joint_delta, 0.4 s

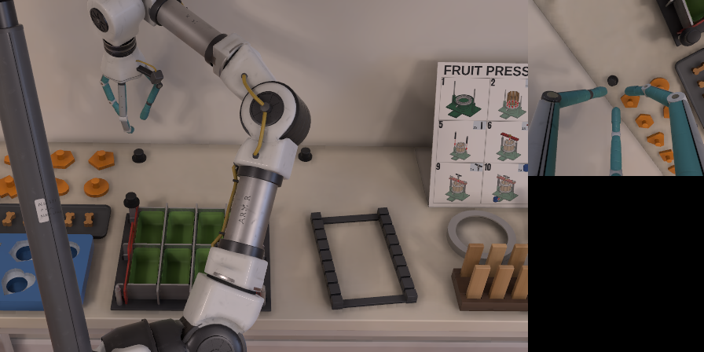R joints -13 146 53 72 -59 92 109, 722 -218 981, 18 -7 -98, -12 99 -9, 33, tips 0 -23 200, 20 12 200, -20 12 199. Torso joints 70. Base. Camera -563 -7 1980, 69 -27 -67, -34 -94 3

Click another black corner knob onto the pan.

R418477522516437438513501t500501500i500500500m500500500 B500500500
